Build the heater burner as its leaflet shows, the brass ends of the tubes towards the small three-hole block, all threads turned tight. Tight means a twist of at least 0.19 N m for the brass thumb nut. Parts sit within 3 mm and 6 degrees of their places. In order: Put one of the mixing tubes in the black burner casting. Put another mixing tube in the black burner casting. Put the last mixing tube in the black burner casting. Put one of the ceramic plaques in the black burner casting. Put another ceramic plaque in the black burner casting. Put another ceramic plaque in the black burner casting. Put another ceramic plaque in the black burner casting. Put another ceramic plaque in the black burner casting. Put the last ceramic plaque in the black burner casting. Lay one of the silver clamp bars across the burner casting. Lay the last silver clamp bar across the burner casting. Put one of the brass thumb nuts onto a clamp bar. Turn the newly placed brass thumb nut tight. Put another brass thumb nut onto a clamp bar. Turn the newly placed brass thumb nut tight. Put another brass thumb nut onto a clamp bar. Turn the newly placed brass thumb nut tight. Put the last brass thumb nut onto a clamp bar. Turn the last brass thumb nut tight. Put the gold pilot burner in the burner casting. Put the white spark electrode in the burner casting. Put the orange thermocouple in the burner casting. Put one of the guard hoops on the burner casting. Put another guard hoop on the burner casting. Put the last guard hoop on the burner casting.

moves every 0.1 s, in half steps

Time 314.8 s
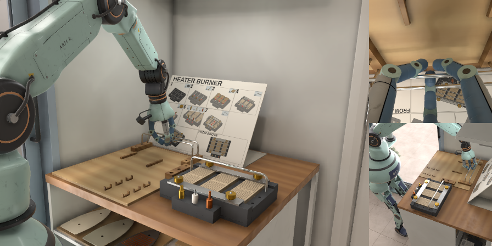C514 R486583537516597517469488594009t500487647i510506647m489506647e451477457

Rt500505500i495497500m505497500
Rt500505500i495497500m505498500
Rt500505500i495497500m505497500
Rt500502499i497498498m503499498
Rt500505497i493496496m507496496
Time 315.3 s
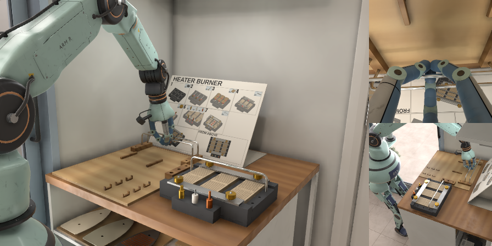C514 R486583537516597517469488594000t500492648i507504648m493504648e451477457

Rt500505497m507496496
hold
hold
R497484498
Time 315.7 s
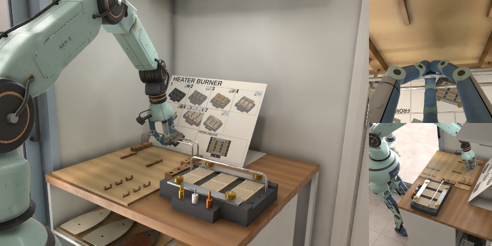C514 R486583537516597517469488594000t500492647i506504647m493503647e451477457

R495468493t500505498
R495460493t500506498i491495496m508496496
R498456493t500508497i490494495m510495495
R506446482t500509496i488493494m511494494
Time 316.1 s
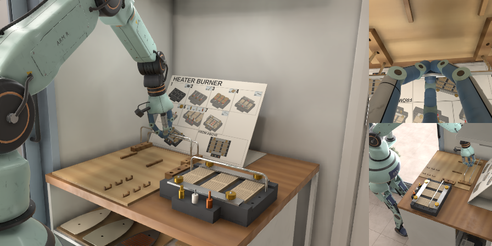C514 R486575536516597518469488594000t500493647i506503648m493503647e449472454

R517438465t500510495i487493492m513493492
R529446444t500510494i486492490m514492491
R538464426500500500500t500511493i485491489m515492490
R546478414t500512493i484491489
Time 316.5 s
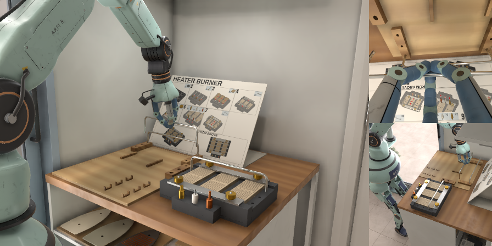C514 R491564524516597518469488594000t500493647i505503647m494503647e450461444

R546486409501500498500m516491490
R546490409
R546490409
R548490408
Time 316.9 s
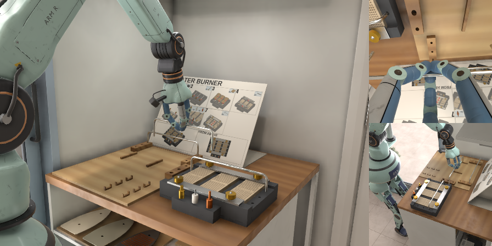C514 R501562505516597519469487594000t500494646i505503647m494503647e452453432

R548490408498500499500
R548490408500500497500
R548490408501500498500
R546490409
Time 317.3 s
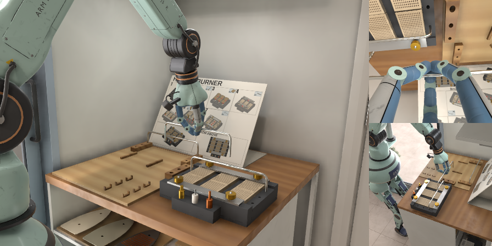C514 R512560484517596520468486594000t500494646i505503647m494503647e453447421

R546492409
R546502414498500499500
R543516417500500497500
R535540433
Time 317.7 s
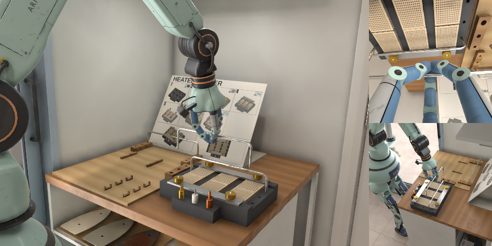C514 R522560465518596521468486594000t500494646i505503647m494503647e455445413

R524556453
R513560474
R506550489
R502528497
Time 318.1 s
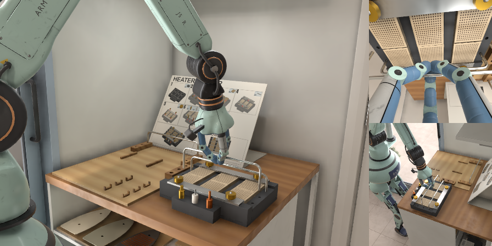C514 R525572458518596521468486594000t500494646i505503647m494503647e462449415

hold
hold
hold
R499504502500496500500
